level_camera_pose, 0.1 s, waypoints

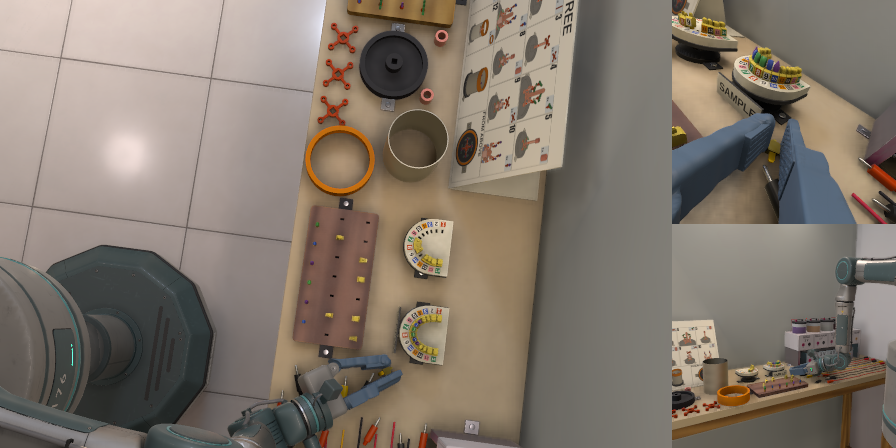R 109 1281 -83, 86 34 38, 42 -6 -90, 12. Base. Camera 1301, 1 99 13, 100 -1 0
R527820229586534538542494410012 B500500500

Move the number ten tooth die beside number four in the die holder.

R527817229586534538543493410011 B500499500
